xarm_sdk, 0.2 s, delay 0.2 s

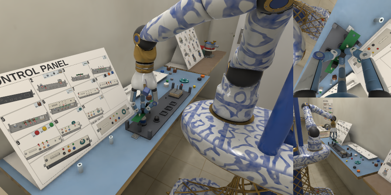R 339 190 85, 0 1 -100, 100 10 0, 12, tips 0 -12 145, 14 8 146, -13 7 146. Base. Camera 56 663 433, 43 -76 -48, -86 -51 3
arm.set_servo_cartesian([338.8, 190.0, 85.4, 179.9, -0.7, 95.5])
arm.set_gripper_position(72)
arm.move_thumb(0.0, -12.2, 145.3)
arm.move_index(13.7, 7.6, 145.9)
arm.move_middle(-12.6, 6.9, 146.4)
base.move(0.0, 0.0, 0.0)

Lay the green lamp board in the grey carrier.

arm.set_servo_cartesian([354.5, 74.5, 76.2, 180.1, -0.4, 91.3])
arm.set_gripper_position(4)
arm.move_thumb(0.0, -0.7, 139.2)
arm.move_index(-5.4, -1.5, 134.9)
arm.move_middle(7.2, -2.3, 135.0)
